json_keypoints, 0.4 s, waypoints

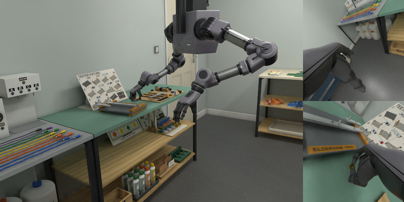R 288 -417 26, 0 0 -100, 98 -20 0, 6, tips 15 31 108, 22 59 109, 5 44 71, -11 40 63, -27 38 56. L 320 390 133, 0 0 -100, -100 0 0, 96, tips 15 12 123, 26 -105 124, 5 -106 125, -16 -106 122, -40 -102 103. Base. Camera 956 1407 541, -39 -88 -26, -91 42 -4
{"right": {"points": [287.6, -417.7, 145.9, 275.4, -414.8, 25.9, 300.8, -419.8, 26.0], "thumb": [15.4, 30.6, 107.7], "index": [22.0, 59.1, 109.3], "middle": [5.0, 43.8, 71.1], "ring": [-11.4, 40.1, 62.6], "little": [-27.1, 37.8, 56.3]}, "left": {"points": [320.3, 390.1, 253.2, 262.2, 390.0, 133.2, 378.2, 390.0, 133.2], "thumb": [15.0, 12.0, 123.1], "index": [25.9, -105.4, 124.4], "middle": [5.0, -106.2, 125.3], "ring": [-16.1, -106.3, 121.7], "little": [-39.7, -102.0, 103.2]}, "base": [0.0, 0.0, 0.000]}

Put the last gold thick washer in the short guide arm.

{"right": {"points": [344.4, -423.3, 210.8, 334.9, -422.7, 90.7, 354.9, -423.3, 90.8], "thumb": [15.8, 36.9, 106.1], "index": [22.0, 54.1, 107.2], "middle": [5.0, 43.9, 66.0], "ring": [-11.4, 41.1, 57.8], "little": [-27.2, 38.8, 53.1]}, "left": {"points": [320.5, 389.8, 253.4, 262.4, 389.7, 133.4, 378.4, 389.7, 133.4]}, "base": [0.0, -0.1, 0.000]}
